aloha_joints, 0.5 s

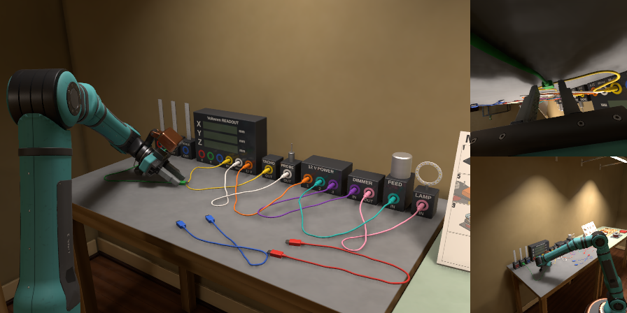R joints -55 14 106 -52 85 124, 567 423 17, 52 -63 -57, 77 63 0, 33. Camera 23 -783 561, 50 80 -34, 84 -54 -3
[-0.966, 0.243, 1.857, -0.914, 1.476, 2.162, 0.30]

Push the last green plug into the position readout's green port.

[-0.965, 0.244, 1.856, -0.914, 1.475, 2.161, 0.00]
